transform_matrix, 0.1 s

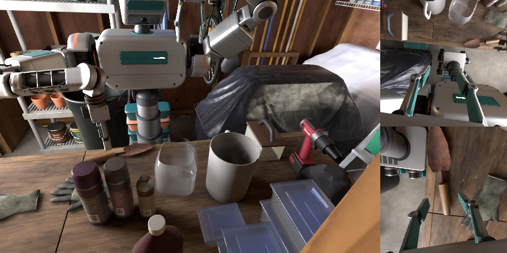R 406 -176 101, -1 0 -100, 94 33 -1, 75. L 297 171 466, 0 0 -100, -10 -99 0, 70. Camera 1094 -1 642, -79 19 -58, 20 98 5
right matrix: -0.333 0.943 -0.009 0.406 0.943 0.333 0.001 -0.176 0.004 -0.009 -1.000 0.101; gripper: 0.075
left matrix: 0.995 -0.104 0.002 0.297 -0.104 -0.995 -0.003 0.171 0.002 0.003 -1.000 0.466; gripper: 0.070

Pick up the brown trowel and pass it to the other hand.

right matrix: -0.267 0.964 -0.001 0.407 0.964 0.267 0.003 -0.179 0.003 0.000 -1.000 0.077
left matrix: 1.000 0.002 -0.004 0.297 0.002 -1.000 -0.005 0.171 -0.004 0.005 -1.000 0.466
